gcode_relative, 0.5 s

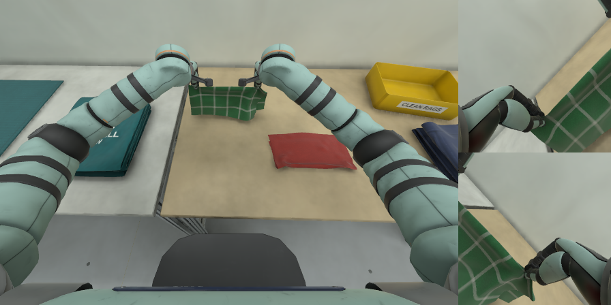R 638 -97 150, 24 0 -97, 97 0 24, 0, tips 13 32 105, 18 40 105, 3 40 105. L 640 115 149, 24 0 -97, -97 0 -24, 0, tips 13 -32 105, 18 -41 105, 3 -40 104. Base. Head 0 52. Camera 121 0 529, 54 0 -84, 0 -100 0

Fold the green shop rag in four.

T1 G91 G1 X-11.5 Y-0.2 Z-22.1 A-0.5 B-4.2 C0.1 S0.0
T2 G91 G1 X-11.4 Y1.0 Z-22.7 A-0.1 B-4.2 C0.0 S0.0
